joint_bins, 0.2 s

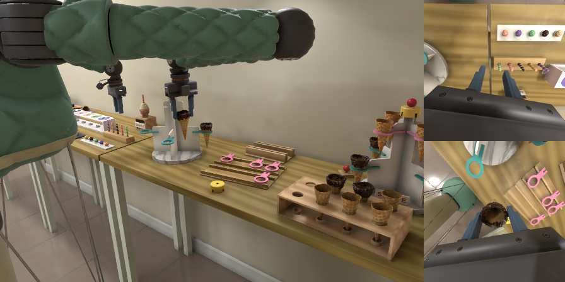R joints 87 38 -99 126 -98 83 15, 576 -49 247, -1 0 -100, 96 -27 0, 54. L joints 101 79 -122 123 -101 71 -141, 572 470 183, 0 0 -100, 9 100 0, 39. Torso joints 859. Base. Camera -132 -1004 555, 63 71 -33, 74 -67 -4

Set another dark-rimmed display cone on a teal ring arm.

125 106 128 119 127 129 132 118 128 128 128 128 128 128 128 90 127 128 128 128
